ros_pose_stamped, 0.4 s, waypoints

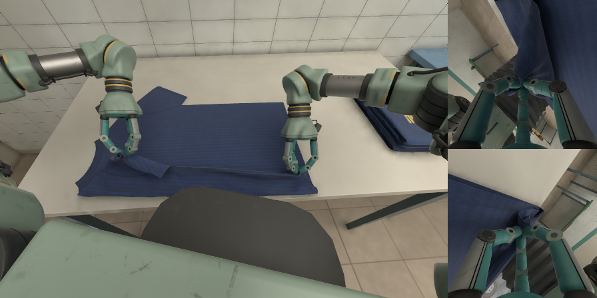R 385 -143 35, -69 -18 -70, -67 -18 71, 2, tips 0 -10 143, 7 3 143, -8 2 143. L 306 319 104, -72 -19 -67, 65 17 -74, 2, tips 0 9 143, 8 -4 143, -8 -3 143. Base. Head 11 54. Camera 97 16 490, 57 11 -82, 20 -98 0
right_pose: {position: {x: 0.3846, y: -0.1430, z: 0.0353}, orientation: {x: 0.731, y: -0.561, z: -0.238, w: 0.306}}
right_gripper: {position: 0.0017}
right_thumb: {thumb_x: 0.0000, thumb_y: -0.0100, thumb_z: 0.1435}
right_index: {index_x: 0.0073, index_y: 0.0033, index_z: 0.1425}
right_middle: {middle_x: -0.0083, middle_y: 0.0021, middle_z: 0.1427}
left_pose: {position: {x: 0.3059, y: 0.3190, z: 0.1041}, orientation: {x: -0.558, y: -0.724, z: 0.319, w: 0.248}}
left_gripper: {position: 0.0018}
left_thumb: {thumb_x: 0.0000, thumb_y: 0.0094, thumb_z: 0.1434}
left_index: {index_x: 0.0077, index_y: -0.0045, index_z: 0.1431}
left_middle: {middle_x: -0.0079, middle_y: -0.0025, middle_z: 0.1432}
base: {forward: 0.0000, left: 0.0000, turn_left: 0.000}
head: {pan: 0.199, tilt: 0.948}

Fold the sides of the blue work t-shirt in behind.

right_pose: {position: {x: 0.3846, y: -0.1429, z: 0.0353}, orientation: {x: 0.732, y: -0.561, z: -0.238, w: 0.306}}
right_gripper: {position: 0.0084}
right_thumb: {thumb_x: 0.0000, thumb_y: 0.0054, thumb_z: 0.1342}
right_index: {index_x: -0.0134, index_y: -0.0079, index_z: 0.1279}
right_middle: {middle_x: 0.0128, middle_y: -0.0072, middle_z: 0.1274}
left_pose: {position: {x: 0.2968, y: 0.3160, z: 0.0910}, orientation: {x: -0.558, y: -0.724, z: 0.321, w: 0.249}}
left_gripper: {position: 0.0090}
left_thumb: {thumb_x: 0.0000, thumb_y: -0.0066, thumb_z: 0.1336}
left_index: {index_x: -0.0131, index_y: 0.0077, index_z: 0.1276}
left_middle: {middle_x: 0.0133, middle_y: 0.0079, middle_z: 0.1270}
base: {forward: 0.0001, left: 0.0001, turn_left: 0.000}
